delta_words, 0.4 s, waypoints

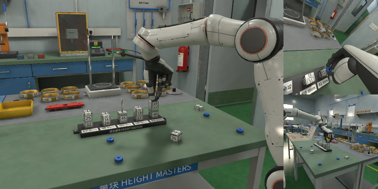R 55 316 1027, 0 100 2, 42 -2 91, 14, tips 15 47 176, 34 82 178, 9 83 177, -14 61 79, -31 60 72. Base. Camera 1219, 0 29 96, 100 -1 0

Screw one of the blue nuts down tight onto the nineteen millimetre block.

R right 1 down 1 tipaway 0 open 5t500497500i499503500m499503500r500500500l501500500 B500500500
